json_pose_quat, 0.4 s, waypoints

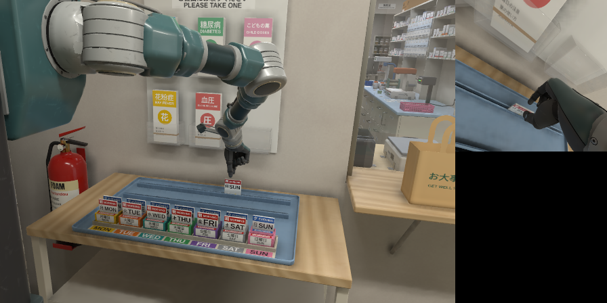R 679 -260 105, 1 1 -100, 99 -13 1, 7, tips 15 32 124, 16 63 126, 6 43 74, -10 41 66, -21 39 59. Base. Camera -476 -450 527, 94 17 -28, 19 -98 3
{"arm": {"position": [0.679, -0.260, 0.105], "rotation": [0.001, -0.751, -0.660, -0.010], "gripper": 0.007, "thumb": [0.015, 0.032, 0.124], "index": [0.016, 0.063, 0.126], "middle": [0.006, 0.043, 0.074], "ring": [-0.010, 0.041, 0.066], "little": [-0.021, 0.039, 0.059]}, "base": [0.000, 0.000, 0.000]}

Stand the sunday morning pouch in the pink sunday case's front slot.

{"arm": {"position": [0.684, -0.262, 0.099], "rotation": [-0.001, -0.751, -0.660, -0.010], "index": [0.015, 0.063, 0.126], "ring": [-0.010, 0.041, 0.065]}}
